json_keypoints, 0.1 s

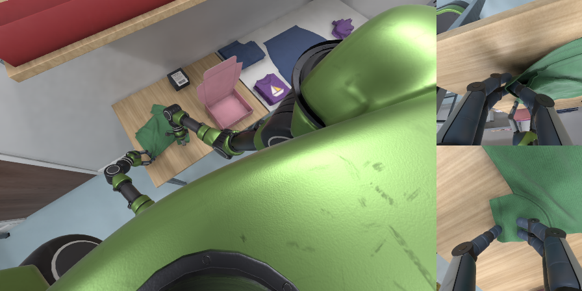R 479 -36 822, 5 -1 -100, 93 -36 5, 24, tips 0 -21 146, 12 20 147, -12 20 147. L 477 187 833, -5 -54 -84, 94 -30 14, 0, tips 0 5 146, 12 -4 147, -12 -2 147. Base. Camera 77 -28 1709, 26 -18 -95, -56 -83 0
{"right": {"points": [473.4, -34.7, 941.7, 458.8, -28.5, 820.8, 499.5, -44.1, 822.9], "thumb": [0.0, -20.7, 145.8], "index": [11.5, 20.0, 146.8], "middle": [-11.5, 20.0, 146.8]}, "left": {"points": [482.9, 251.1, 934.4, 486.7, 183.5, 834.9, 467.8, 189.6, 832.1], "thumb": [0.0, 5.0, 145.6], "index": [11.5, -4.1, 147.2], "middle": [-11.5, -1.6, 147.1]}, "base": [0.0, 0.0, 0.000]}

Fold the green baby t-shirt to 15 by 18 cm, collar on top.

{"right": {"points": [473.3, -34.5, 937.4, 458.7, -28.2, 816.5, 499.5, -43.8, 818.7], "thumb": [0.0, -20.6, 145.9], "index": [11.5, 20.3, 147.1], "middle": [-11.5, 19.5, 147.1]}, "left": {"points": [483.0, 251.4, 934.4, 487.0, 183.7, 834.8, 467.6, 189.8, 832.0], "thumb": [0.0, -20.6, 129.5], "index": [11.5, 17.4, 135.6], "middle": [-11.5, 19.6, 135.1]}}
